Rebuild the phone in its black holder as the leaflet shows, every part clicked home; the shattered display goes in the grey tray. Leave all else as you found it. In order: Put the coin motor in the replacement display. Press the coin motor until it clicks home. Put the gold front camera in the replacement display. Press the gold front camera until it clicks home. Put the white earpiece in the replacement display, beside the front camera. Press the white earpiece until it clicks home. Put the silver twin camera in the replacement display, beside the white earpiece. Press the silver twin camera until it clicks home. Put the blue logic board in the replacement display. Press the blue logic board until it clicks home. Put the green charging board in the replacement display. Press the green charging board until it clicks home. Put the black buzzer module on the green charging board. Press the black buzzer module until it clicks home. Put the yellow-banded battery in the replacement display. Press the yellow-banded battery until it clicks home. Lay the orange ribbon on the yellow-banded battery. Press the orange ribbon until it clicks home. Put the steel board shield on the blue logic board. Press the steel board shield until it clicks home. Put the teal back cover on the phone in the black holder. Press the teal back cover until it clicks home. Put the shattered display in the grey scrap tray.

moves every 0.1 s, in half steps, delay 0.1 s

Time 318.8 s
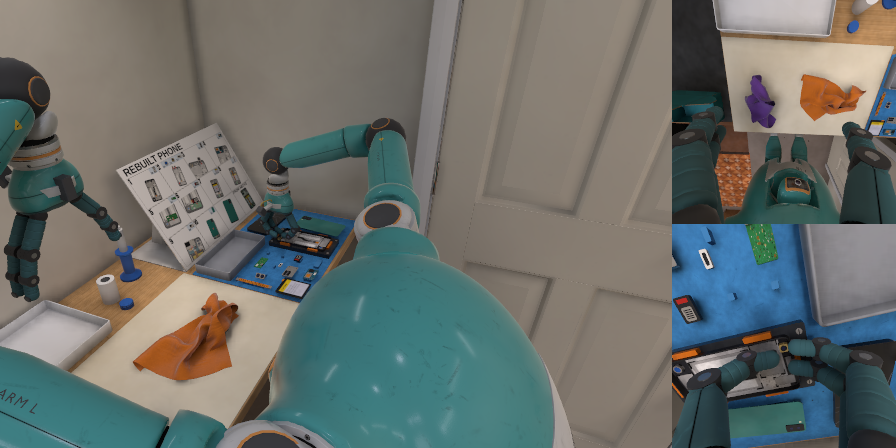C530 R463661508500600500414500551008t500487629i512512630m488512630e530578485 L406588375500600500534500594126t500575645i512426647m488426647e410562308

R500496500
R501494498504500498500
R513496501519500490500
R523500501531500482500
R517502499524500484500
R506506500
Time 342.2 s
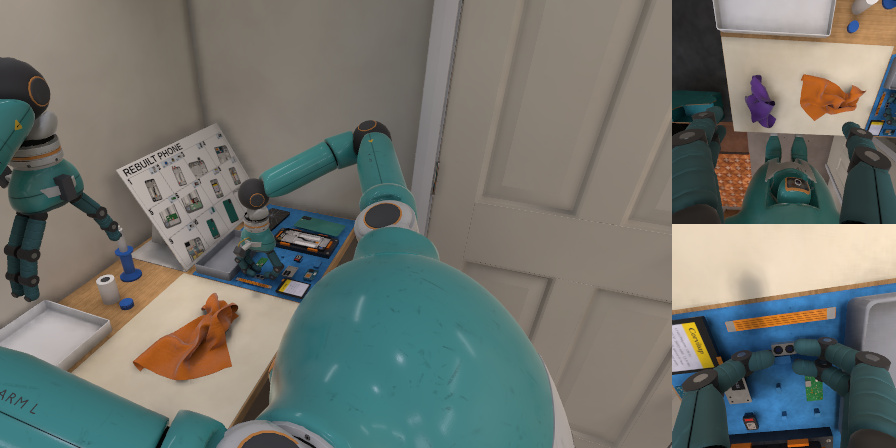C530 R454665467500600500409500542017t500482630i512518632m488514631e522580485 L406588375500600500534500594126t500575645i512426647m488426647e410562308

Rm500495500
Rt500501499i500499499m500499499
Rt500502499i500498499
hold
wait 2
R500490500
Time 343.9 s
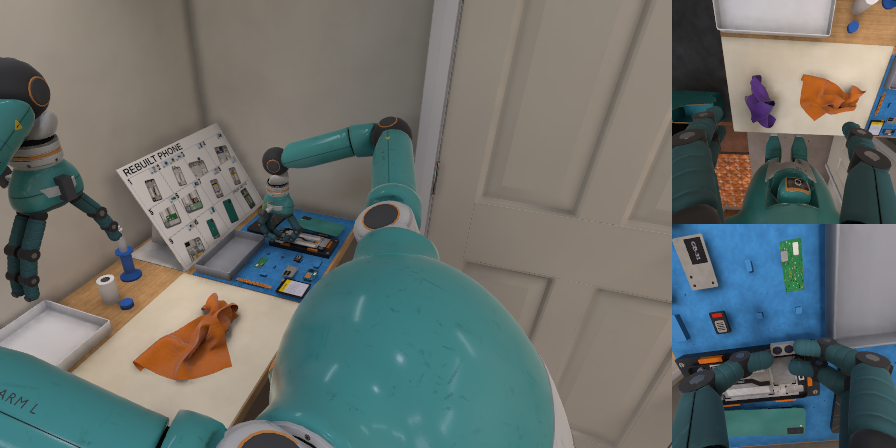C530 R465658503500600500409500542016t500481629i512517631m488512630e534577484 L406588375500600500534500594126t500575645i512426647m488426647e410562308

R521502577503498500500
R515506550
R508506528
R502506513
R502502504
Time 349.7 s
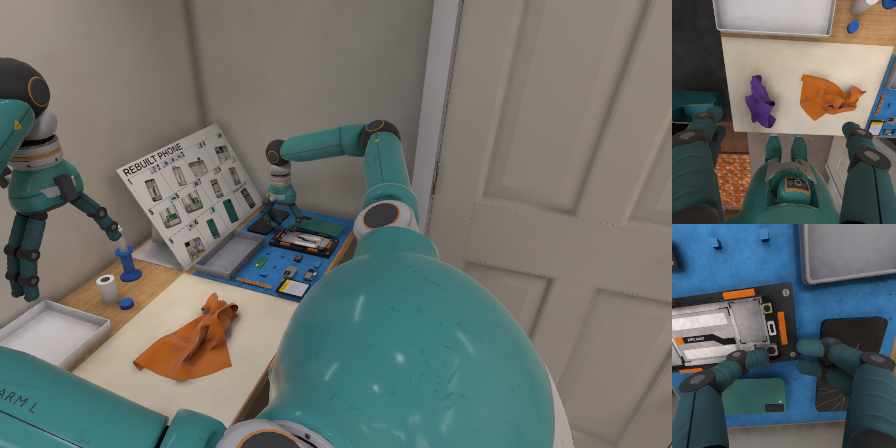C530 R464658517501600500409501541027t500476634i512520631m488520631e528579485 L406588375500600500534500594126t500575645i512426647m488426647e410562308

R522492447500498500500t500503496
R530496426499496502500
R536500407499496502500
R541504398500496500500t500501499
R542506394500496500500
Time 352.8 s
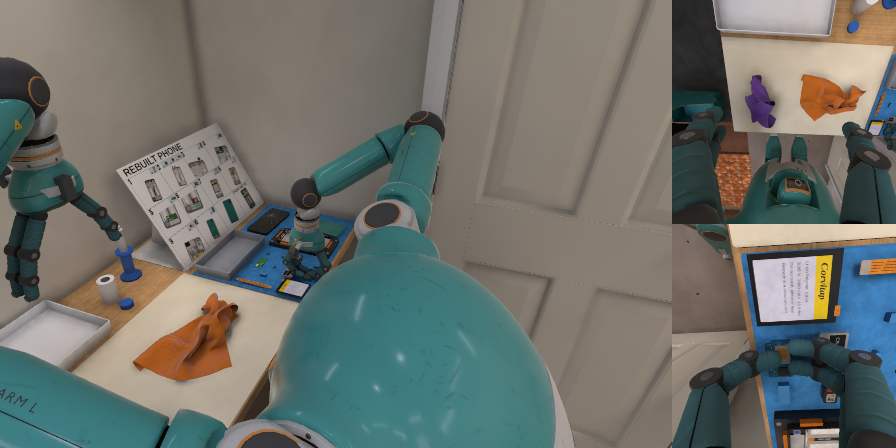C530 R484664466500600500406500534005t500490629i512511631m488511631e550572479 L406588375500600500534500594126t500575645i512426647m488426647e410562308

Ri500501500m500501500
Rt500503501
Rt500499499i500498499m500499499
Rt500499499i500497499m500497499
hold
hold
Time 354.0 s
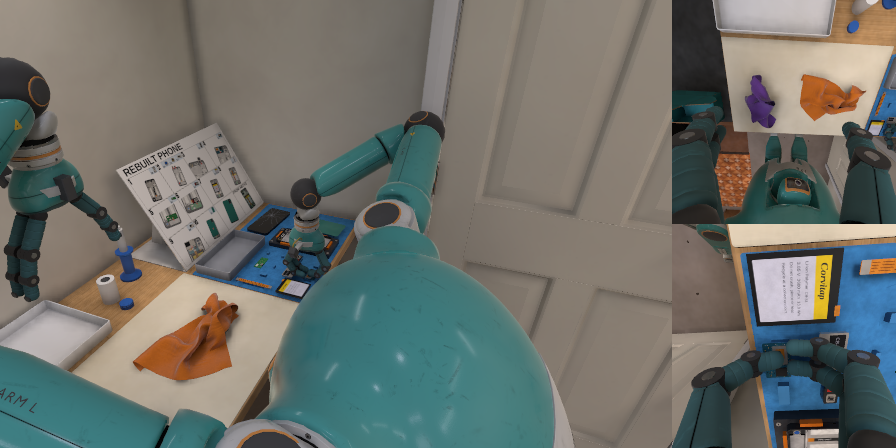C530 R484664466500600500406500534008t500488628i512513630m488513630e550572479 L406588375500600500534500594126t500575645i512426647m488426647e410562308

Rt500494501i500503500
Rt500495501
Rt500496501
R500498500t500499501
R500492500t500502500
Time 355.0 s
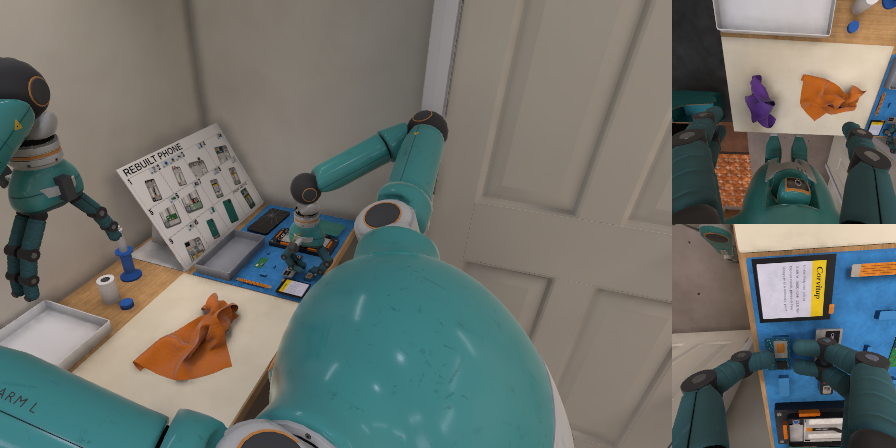C530 R484660466500600500406500534017t500482630i512517630m488516631e552571478 L406588375500600500534500594126t500575645i512426647m488426647e410562308

hold
hold
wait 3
R500504500t500502499i500499499m500498499
R502506501t500506497i500495498m500495498
R503508500t500503499i500498499m500498499
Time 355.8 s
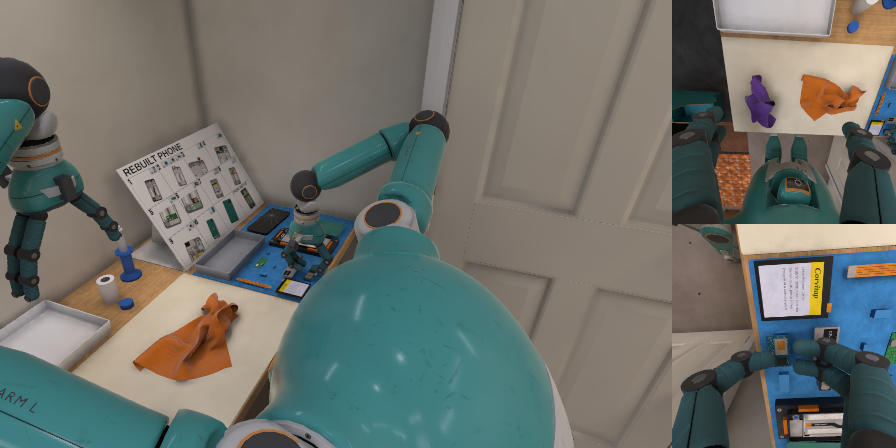C530 R484659466500600500406500534016t500483629i512516630m488516630e552571478 L406588375500600500534500594126t500575645i512426647m488426647e410562308

R503510500t500507497i500494498m500494498
R503510500t500498502i500501501m500502501
hold
Ri500503502
R500502500
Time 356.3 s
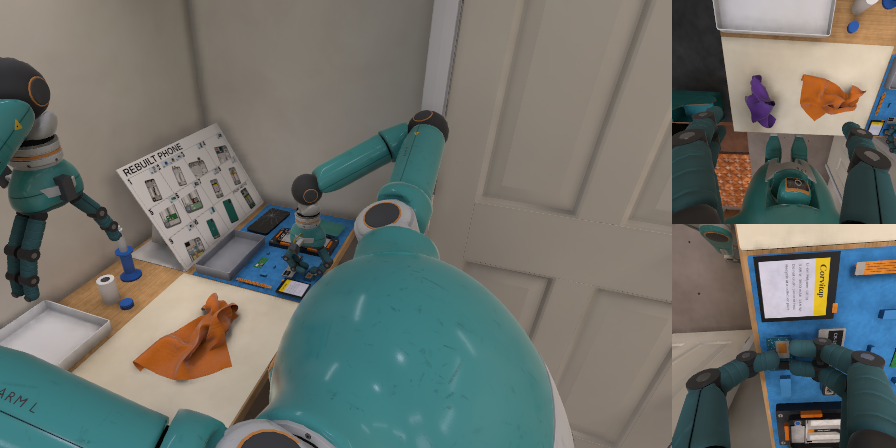C530 R485661466500600500406500534012t500485629i512514630m488514630e552571478 L406588375500600500534500594126t500575645i512426647m488426647e410562308

hold
hold
hold
R500506500
R501510498
R500510500
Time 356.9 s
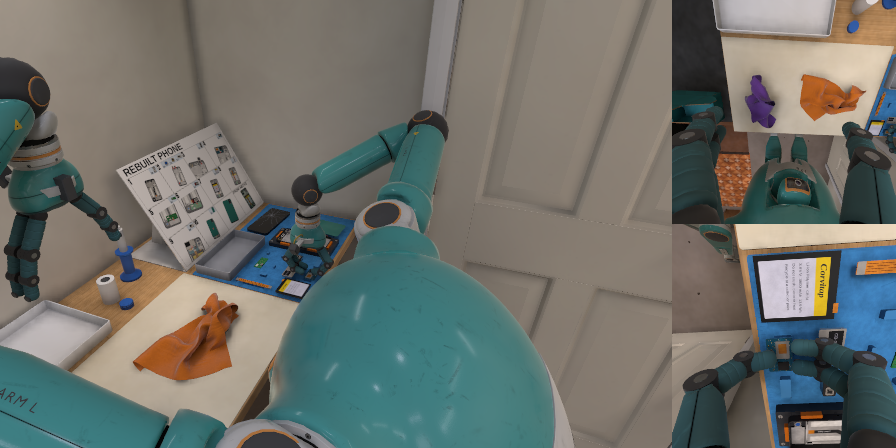C530 R485662466500600500406500534014t500484630i512515631m488515630e552572478 L406588375500600500534500594126t500575645i512426647m488426647e410562308

R500508500
R500506500
hold
hold
hold
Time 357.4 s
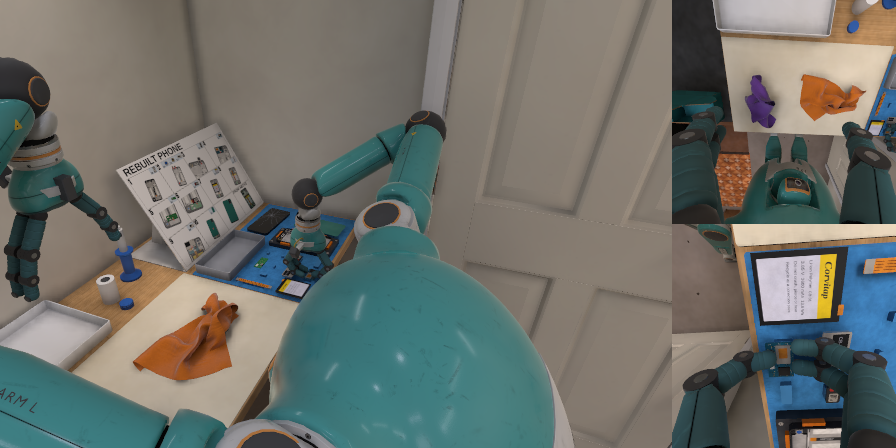C530 R485664466500600500406500534014t500484630i512515631m488515630e551572479 L406588375500600500534500594126t500575645i512426647m488426647e410562308

R500502500
hold
hold
Rt500505500i500496500m500496500
Rt500506500i500495500m500495500
Ri500495500
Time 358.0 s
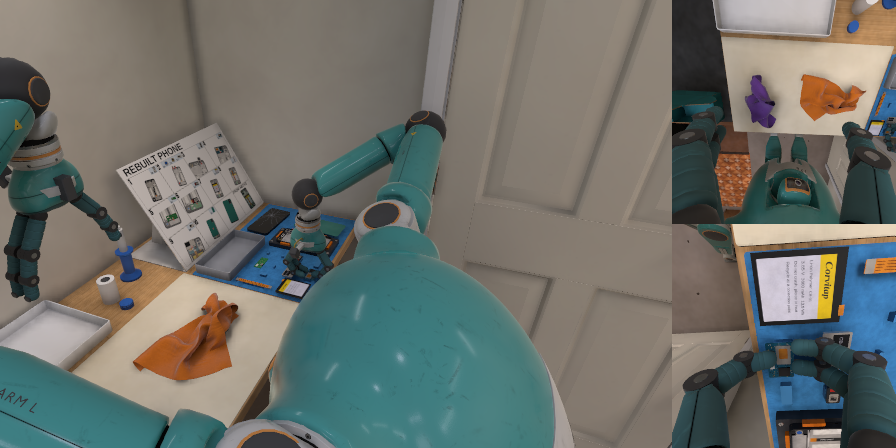C530 R485664466500600500406500534010t500486629i512513631m488514630e551572479 L406588375500600500534500594126t500575645i512426647m488426647e410562308

Rt500500499i500499500m500499500
Rt500502498i500498498m500498498
hold
Ri500498499m500498499
hold
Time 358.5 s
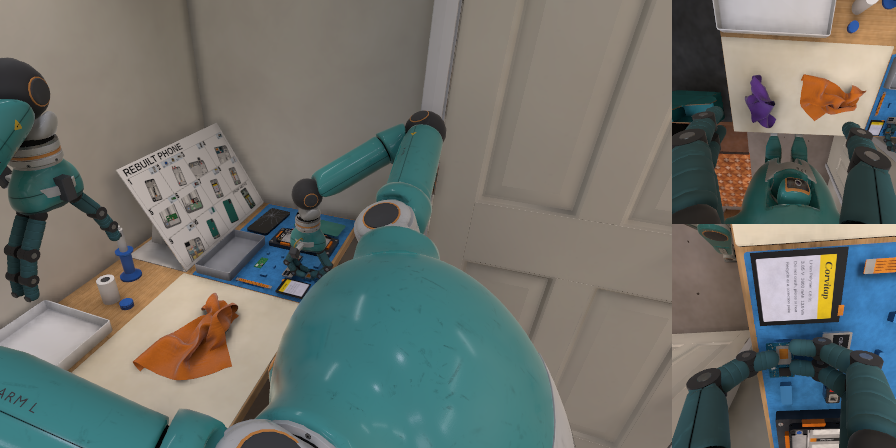C530 R485664466500600500406500534009t500486630i512513631m488513630e551572479 L406588375500600500534500594126t500575645i512426647m488426647e410562308

hold
R500494500
R497488503
R492486515
R486486531
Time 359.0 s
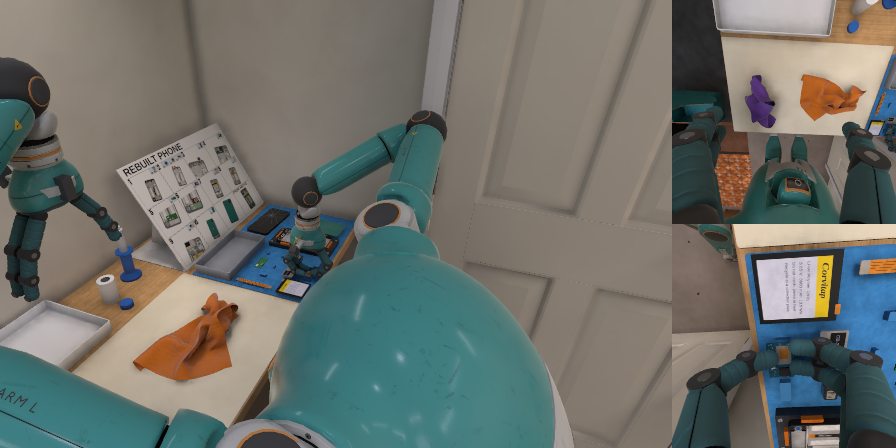C530 R484662467500600500406500534009t500486630i512513631m488513631e551572478 L406588375500600500534500594126t500575645i512426647m488426647e410562308

R477486554
R465488573
R458490588
R455492594
R459494592
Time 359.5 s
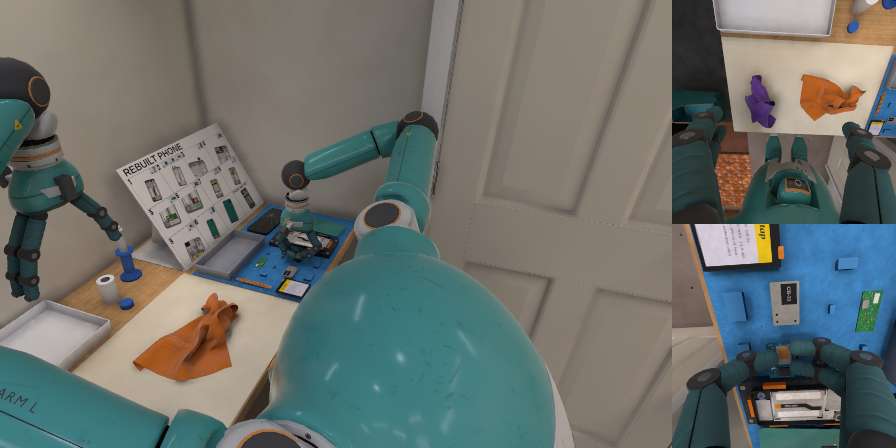C530 R475659487500600499406500534009t500486630i512513631m488513631e545573481 L406588375500600500534500594126t500575645i512426647m488426647e410562308

R462496586
R465498573
R473502559
R483504538
R490506523
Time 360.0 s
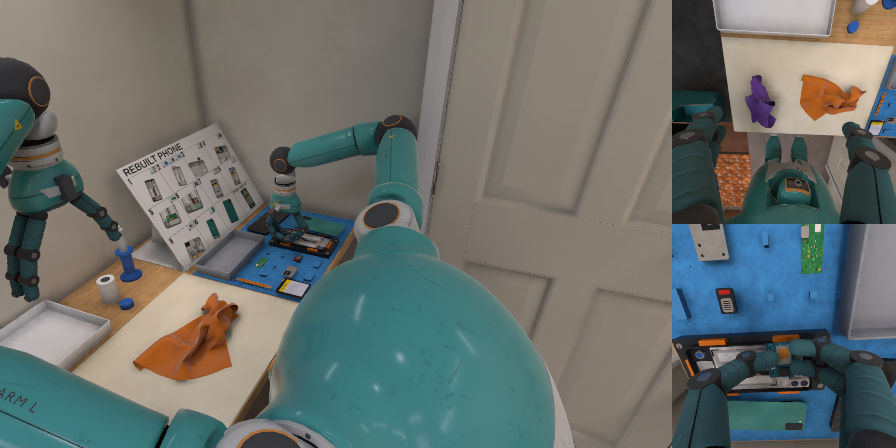C530 R467659505500600500406500534009t500486630i512513631m488513631e535576484 L406588375500600500534500594126t500575645i512426647m488426647e410562308

hold
hold
R500500500
hold
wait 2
R500504497
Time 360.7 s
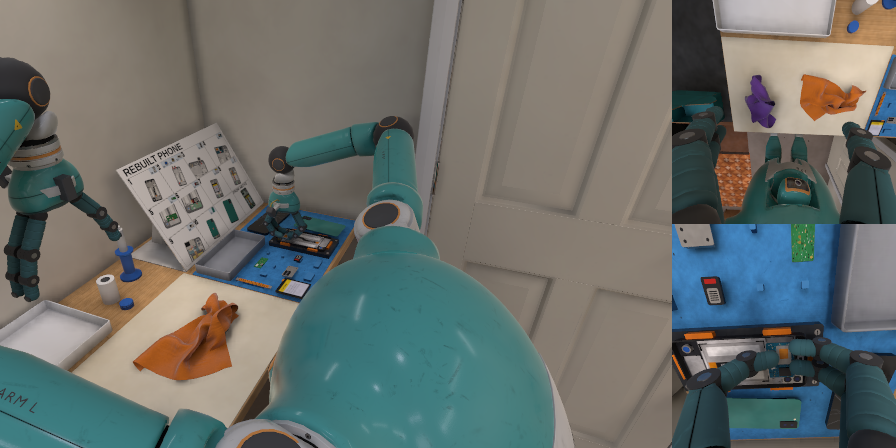C530 R467659506500600500406500534009t500486630i512513631m488513631e534577484 L406588375500600500534500594126t500575645i512426647m488426647e410562308

R500506497
R501506498
R500504500
hold
R500502500
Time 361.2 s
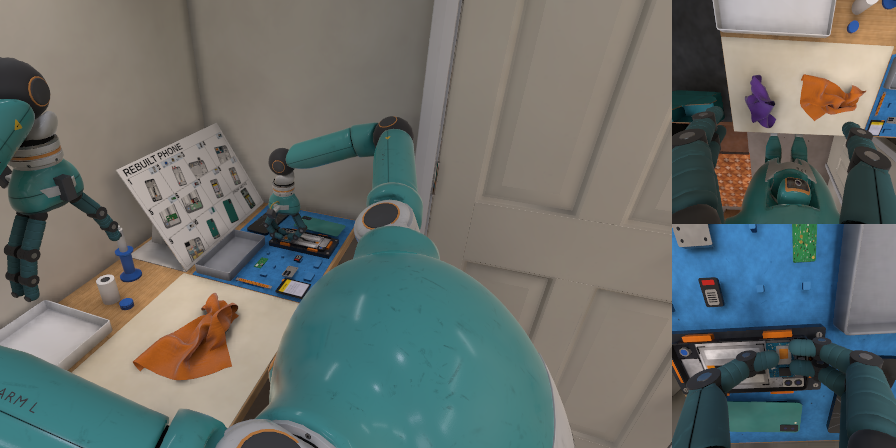C530 R467661506500600500406500534009t500486630i512513631m488513631e534577484 L406588375500600500534500594126t500575645i512426647m488426647e410562308

hold
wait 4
Rt500501499i500499499m500499499
Rt500499500i500499500m500499500
Rt500498500i500502500m500502500
Rt500498500i500503500m500503500
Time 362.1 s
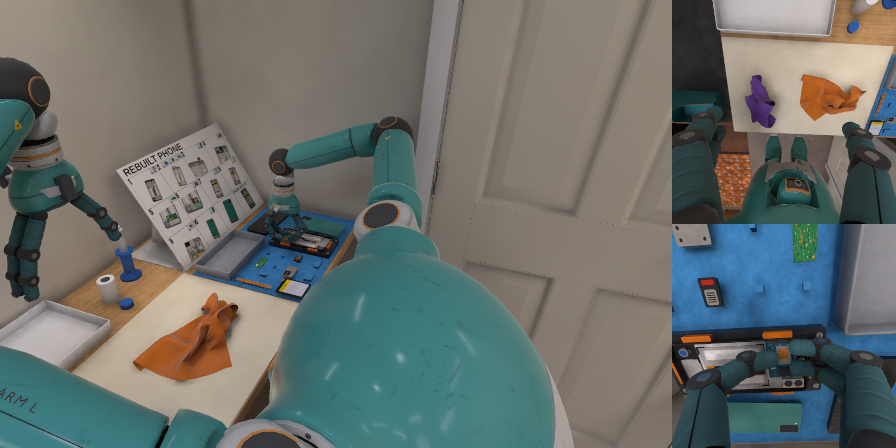C530 R467661506500600500406500534009t500486630i512512631m488512631e534577484 L406588375500600500534500594126t500575645i512426647m488426647e410562308

Rt500498500
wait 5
Rt500498500i500502500m500502500
hold
R500498500m500501500
hold
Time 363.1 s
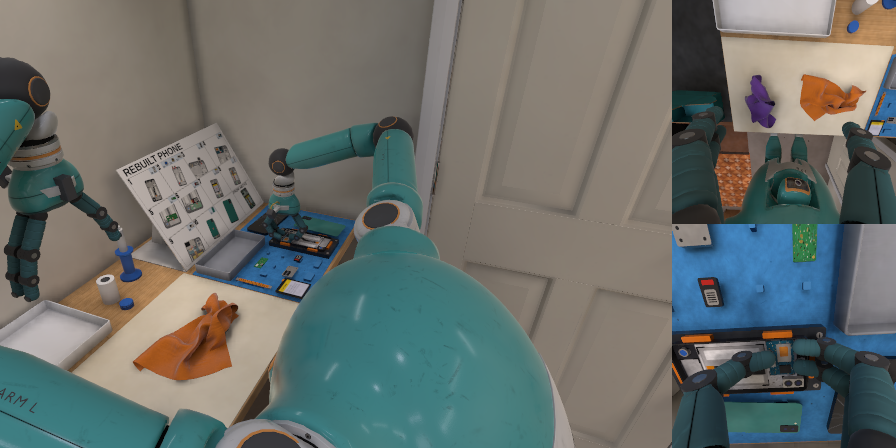C530 R467661506500600500406500534018t500482630i512517631m488517631e534577484 L406588375500600500534500594126t500575645i512426647m488426647e410562308

R504500501
R516500503498498496500
R524500503498498493500
R527500502498498493500
R521504503500498494500
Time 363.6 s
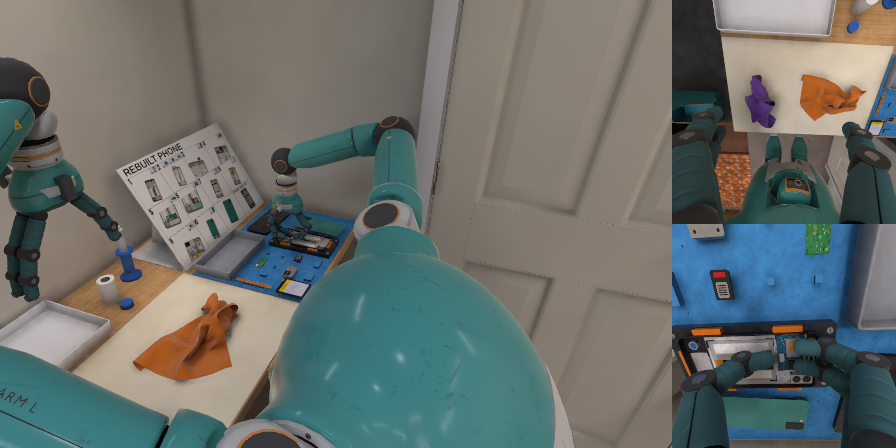C530 R471660506504600499406504533018t500482630i512517631m488517631e536576484 L406588375500600500534500594126t500575645i512426647m488426647e410562308

R511510502
R503516500498500499500
R501518498
R503520500m500501501
R504522498
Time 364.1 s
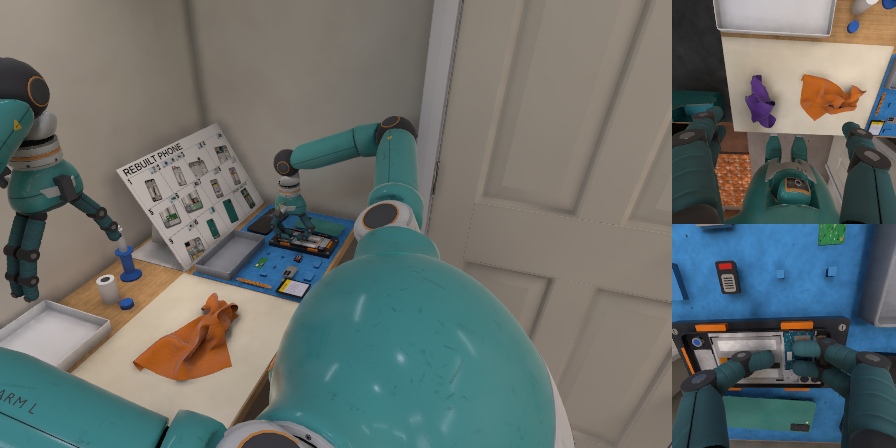C530 R472662506504600499406504533016t500482630i512516628m488515629e536577484 L406588375500600500534500594126t500575645i512426647m488426647e410561308

R504524498i500502503m500503503
Ri500503505
Rm500504505
Ri500504507m500505506
Ri500505507m500506506
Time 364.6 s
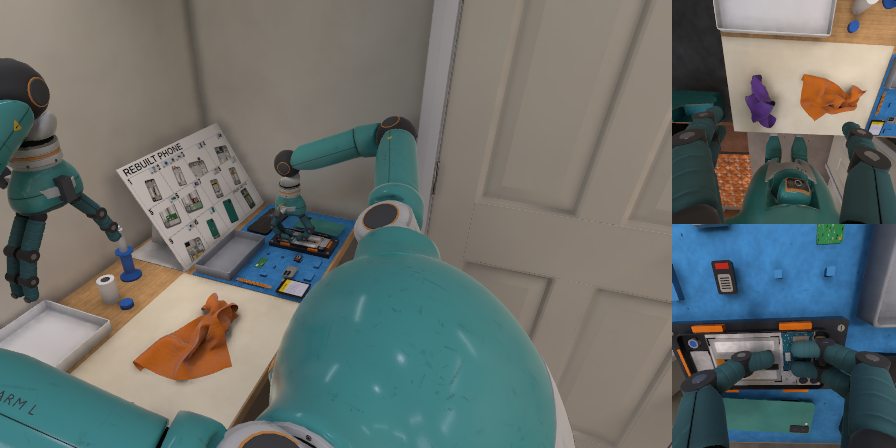C530 R472662507503600499406503533015t500482630i512515627m488514628e536577484 L406588375500600500534500594126t500575645i512426647m488426647e410562308

Ri500506507m500507506
Ri500506507m500507506
R505514497i500506507
R504502498i500507507m500508507
R503490500
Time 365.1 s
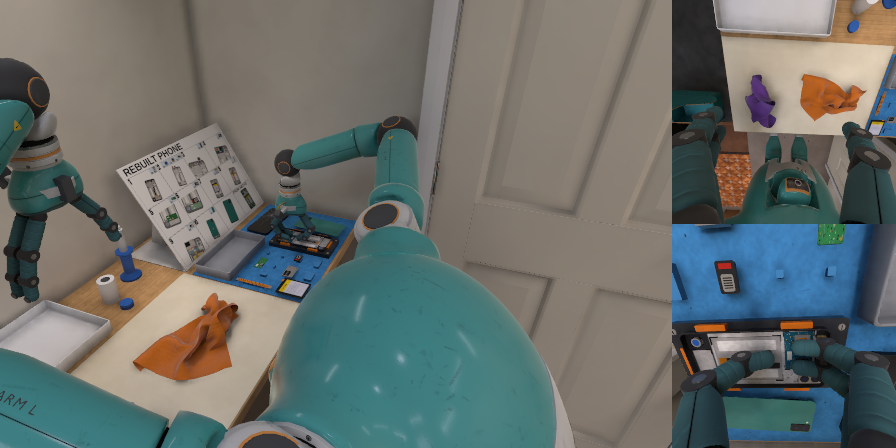C530 R473661506504600499406504533018t500482630i512517632m488517631e536576484 L406588375500600500535500594126t500575645i512426647m488426647e410562308

R500478500
R494470495501492498500
R489468485500478500500i500497497m500497497
R478476473500460500500i500496496m500495496
R465488458500440503500i500496496m500495496
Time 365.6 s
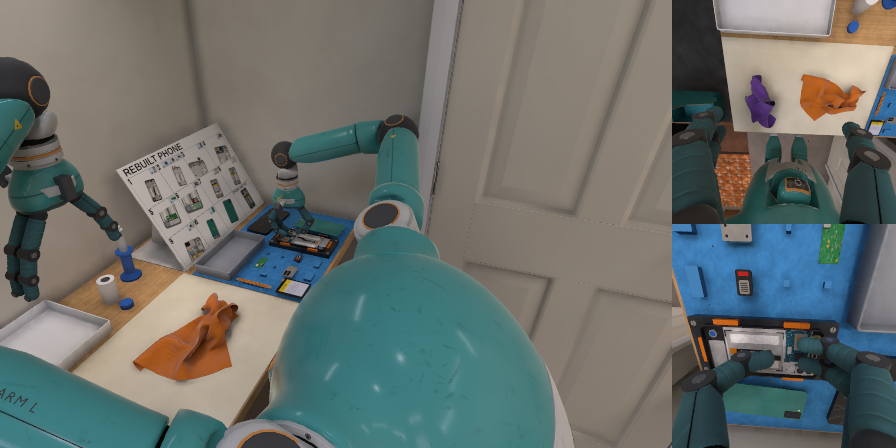C530 R471655504505600499403505522022t500482630i512520634m488521634e537576483 L406587375500600500534500594126t500575645i512426647m488426647e410561308

R455500445500422503500
R452506439499412504500
R450512438497410503500
R453518441497412503500e462506504
R458522448497422503500e463504503
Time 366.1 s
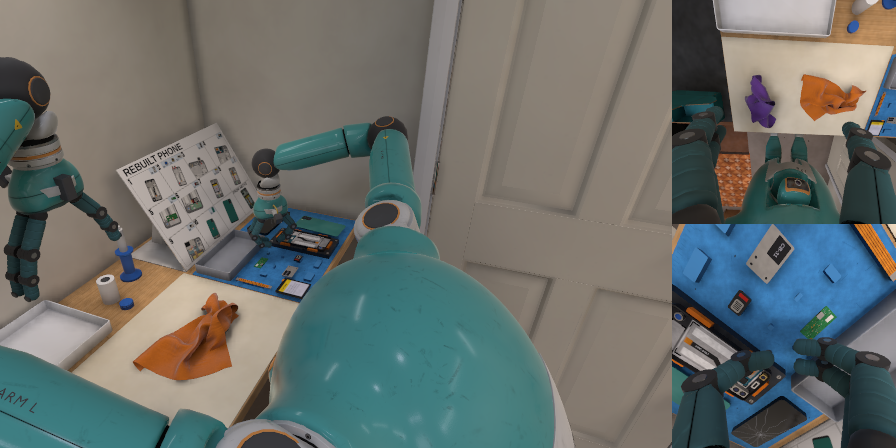C530 R458657488502600501418502443018t500482630i512517631m488517631e529577485 L406588375500600500534500594126t500575645i512426647m488426647e410562308

R464522456497436503500
R475524468499452502500
R483524480499470502500
R494520489499486502500
R498510496
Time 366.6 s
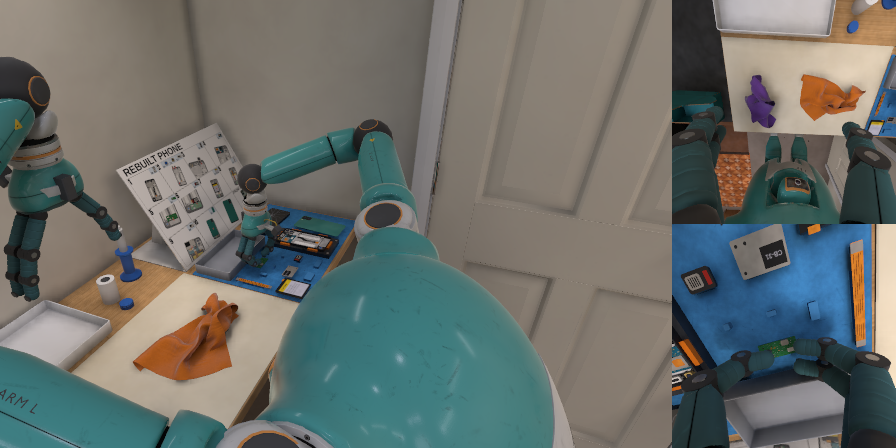C530 R451662480500600500446500416018t500482630i512517631m488517631e522579485 L406588375500600500535500594126t500575645i512426647m488426647e410562308

R500502500500500500500
hold
hold
R500500500500500500500
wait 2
R500506500t500504500i500495500m500496500
R500510500
R500510500
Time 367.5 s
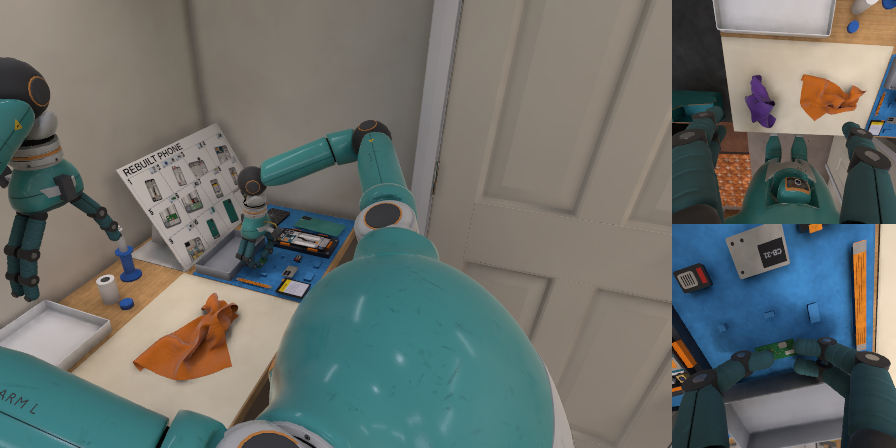C530 R451663480500600500446500416015t500483630i512515631m488516631e522580485 L406588375500600500534500594126t500575645i512426647m488426647e410562308

R500508500t500502498i500497498m500497498
R500506500t500507495i500493496m500493496
R500504500t500501500i500500499m500499500
Ri500502501m500501501
hold
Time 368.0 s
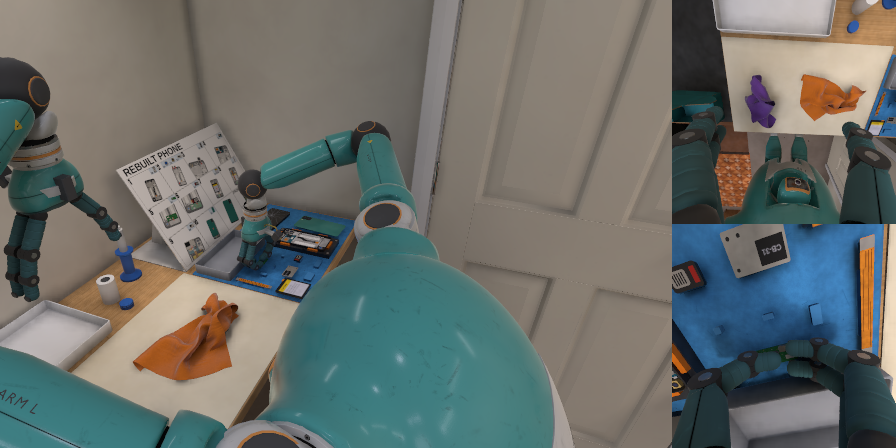C530 R451665480500600500446500416004t500489628i512510629m488510629e522580485 L406588375500600500534500594126t500575645i512426647m488426647e410562308

Ri500502501
hold
Rt500504500i500496500m500496500
Rt500505500i500495500m500495500
Rt500505500
Rt500504500i500495500m500495500
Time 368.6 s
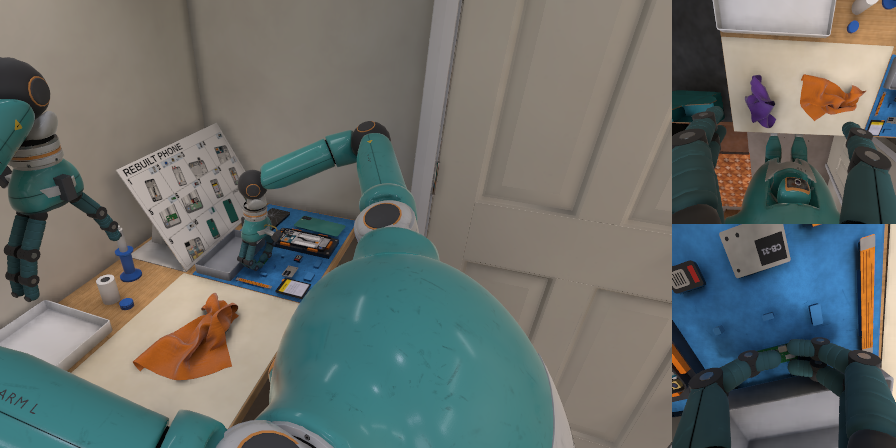C530 R451665480500600500446500416002t500490630i512510631m488509631e522580485 L406588375500600500534500594126t500575645i512426647m488426647e410562308

Rt500500499i500499499m500500499
Rt500501498i500498498m500500499
hold
Rt500503499i500497499m500499500
hold
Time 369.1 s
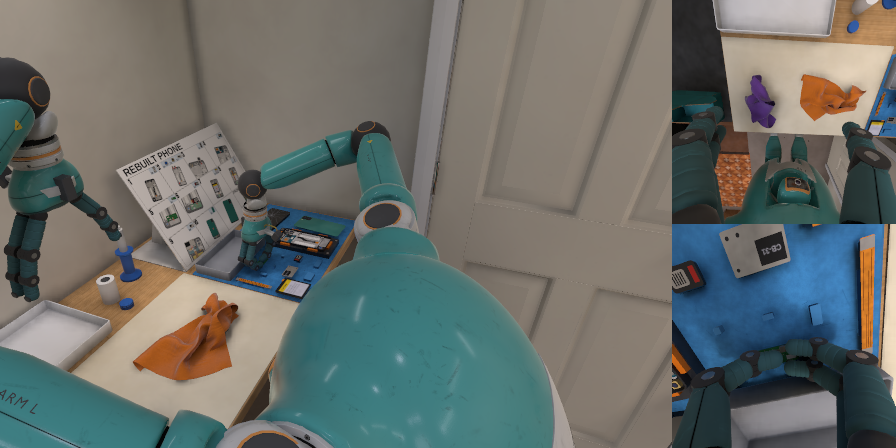C530 R451665480500600500446500416001t500490629i512510631m488507630e522580485 L406588375500600500534500594126t500575645i512426647m488426647e410562308

hold
R500484500
R503470503
R516472509
R534482516
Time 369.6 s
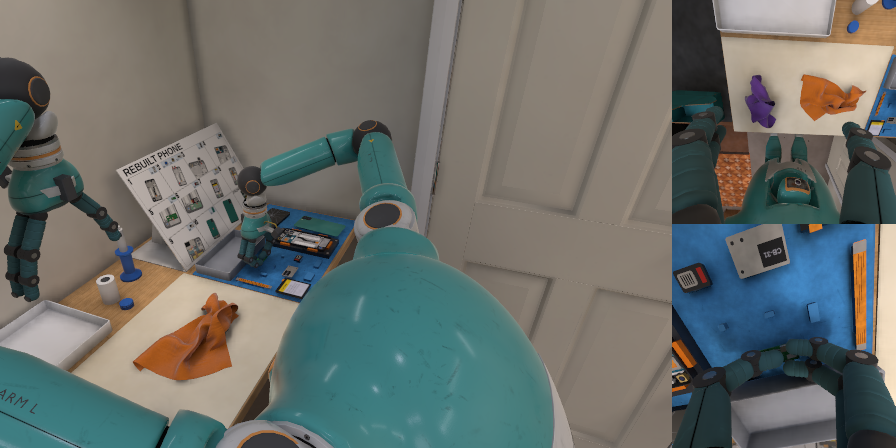C530 R452661480500600500446500416000t500491630i512510632m488506630e524579485 L406588375500600500534500594126t500575645i512426647m488426647e410562308

R556488527
R578492539
R594494545
R600494547
R600496547501500498500
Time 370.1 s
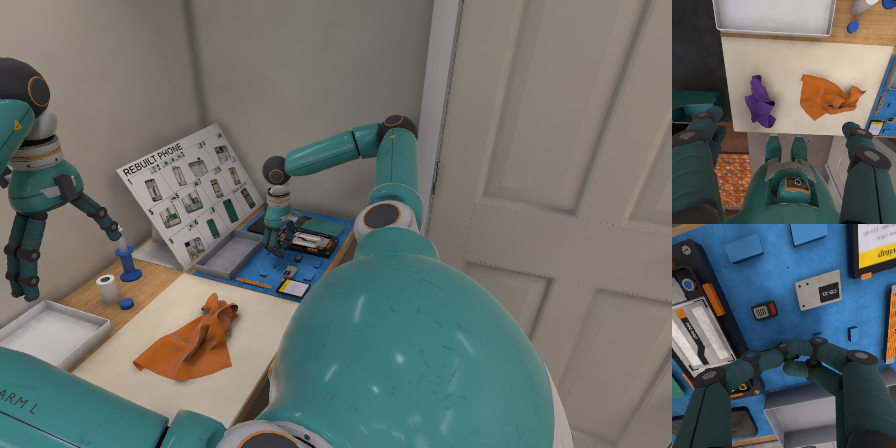C530 R471658490499600500446500416000t500491630i512510632m488506630e544574481 L406588375500600500534500594126t500575645i512426647m488426647e410562308

R591500545
R578502539
R563502531
R543504521
R524506513
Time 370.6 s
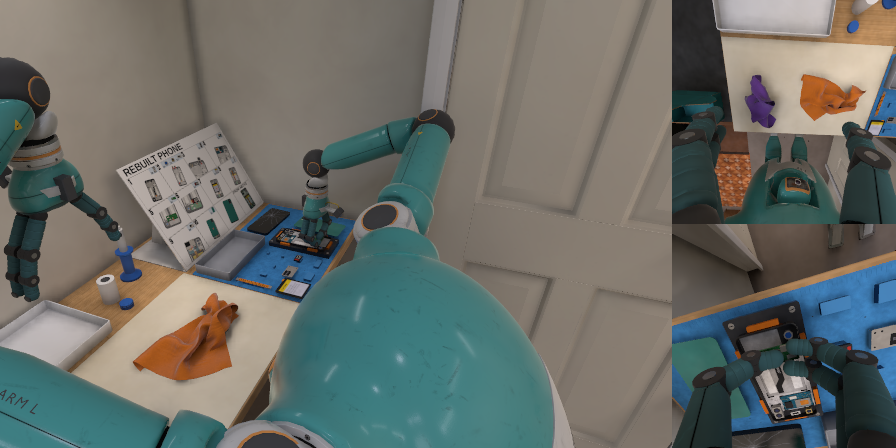C530 R492658500500600500446500416000t500491630i512510632m488506630e557570475 L406588375500600500534500594126t500575645i512426647m488426647e410562308

R509504505
hold
R500500500t500502499i500496498
hold
hold
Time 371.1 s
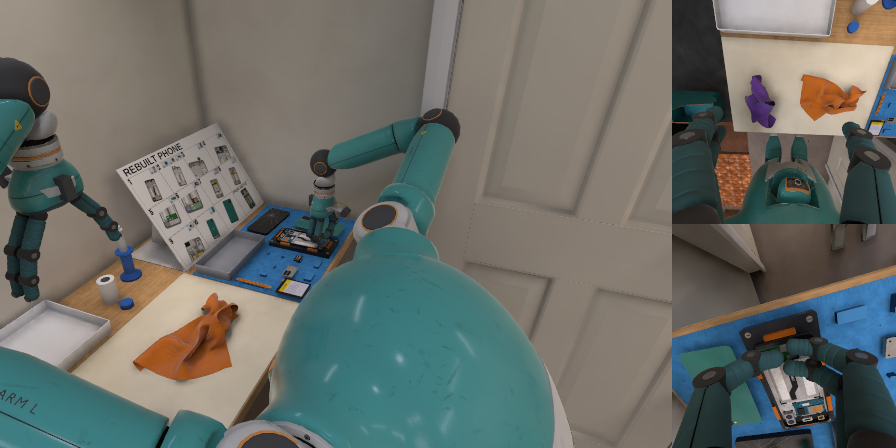C530 R494659501500600501446500416000t500491630i512510632m488506630e557569475 L406588375500600500534500594126t500575645i512426647m488426647e410562308

R502504501500496500500
R500508503500492500500
R500508503
hold
R500502500
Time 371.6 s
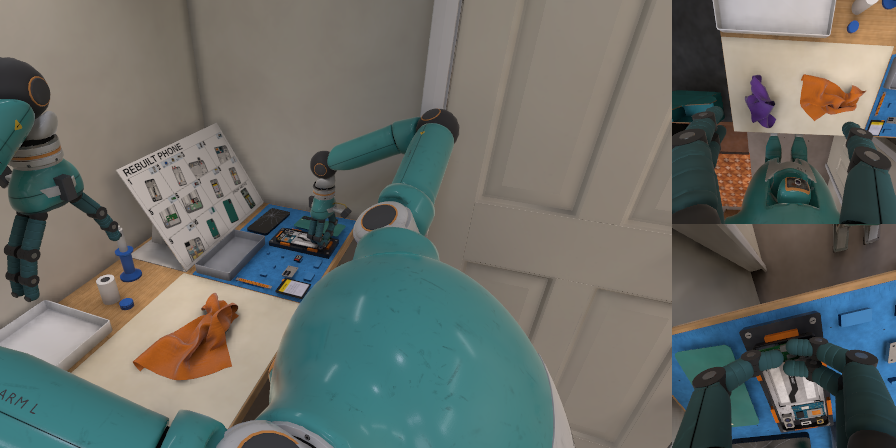C530 R494660501500600500449501414000t500491630i512510632m488506630e557570475 L406588375500600500534500594126t500575645i512426647m488426647e410562308

hold
hold
hold
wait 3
Rt500501499i500498499
Rt500500499i500499500
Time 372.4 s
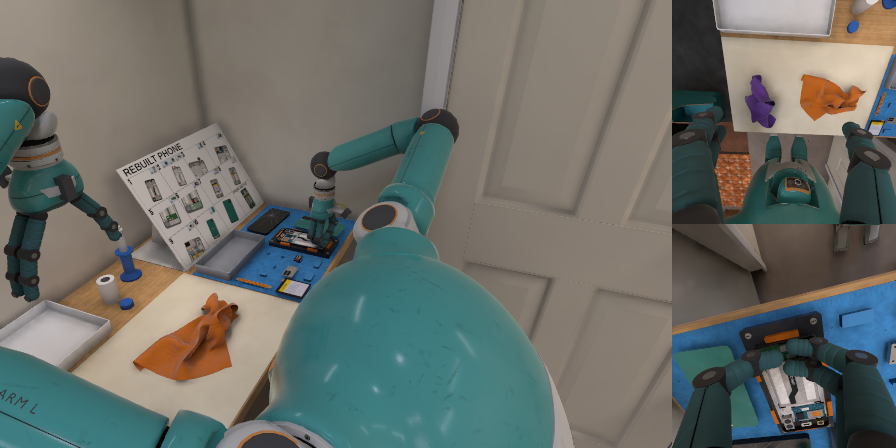C530 R494661501500600501449501414000t500491630i512510632m488506630e557570475 L406588375500600500534500594126t500575645i512426647m488426647e410562308

Rt500498500i500502500m500502500
Rt500497500i500503500m500503500
Rt500495500i500506500m500506500
Rt500491500i500508500m500511501
Ri500506499
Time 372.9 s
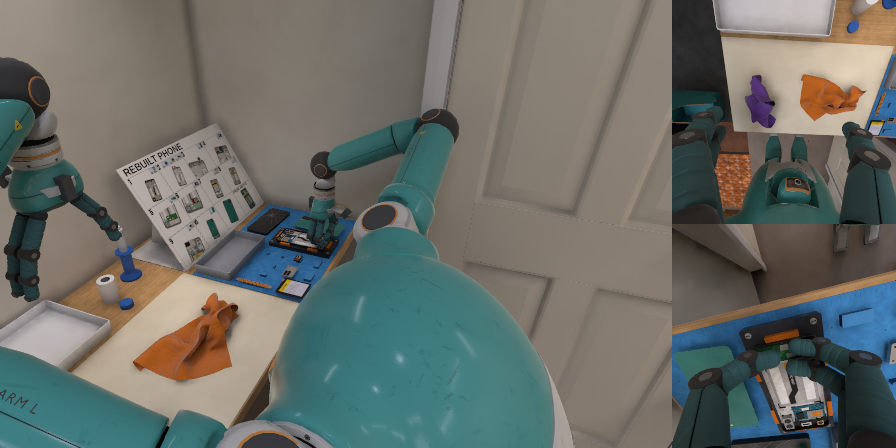C530 R494661501500600501449501414011t500485630i512515632m488512630e557570475 L406588375500600500534500594126t500575645i512426647m488426647e410562308

hold
hold
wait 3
R500498500
R500494500
R500494500498508499500
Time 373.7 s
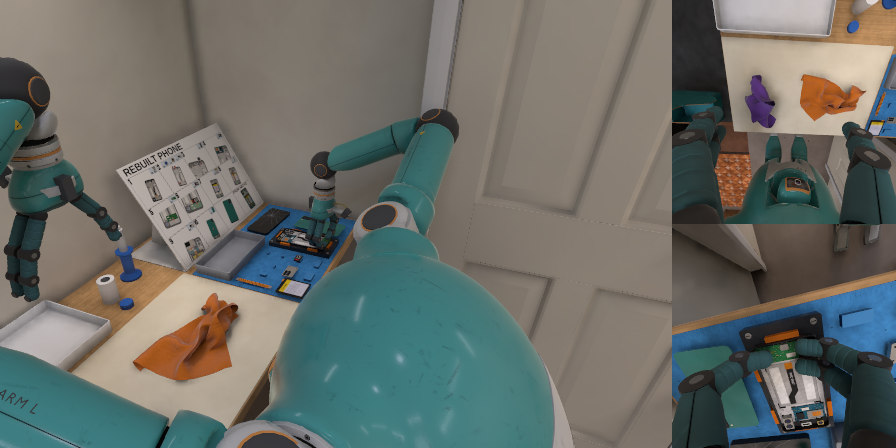C530 R494660501500600501449501414021t500480630i512518631m488518631e557570475 L406588375500600500534500594126t500575645i512426647m488426647e410562308

R498496499498520496500e499508504
R498500499498542493500
R498500499495564490500
R498498499491580486500
R498498499488590487500
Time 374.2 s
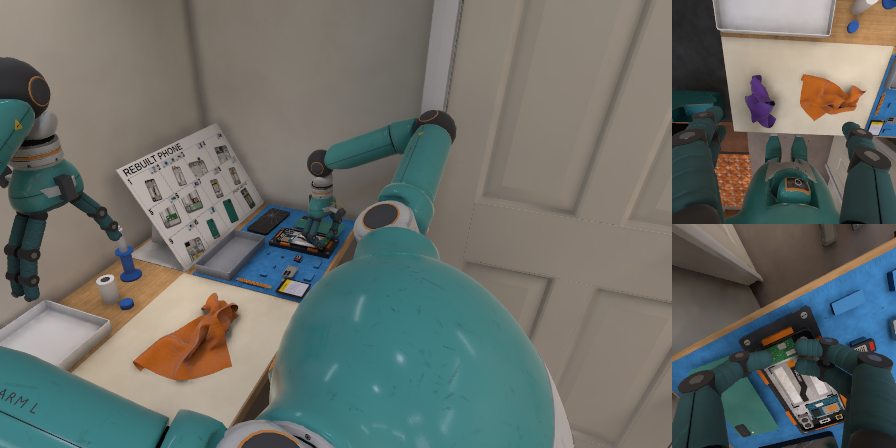C530 R494660501504600498426502433021t500480630i512518631m488518631e555571476 L406588375500600500534500594126t500575645i512426647m488426647e410562308

R500498497485594490500
R501498498485590492500
R501498498487580494500
R501500498489568498500
R501500498490550499500
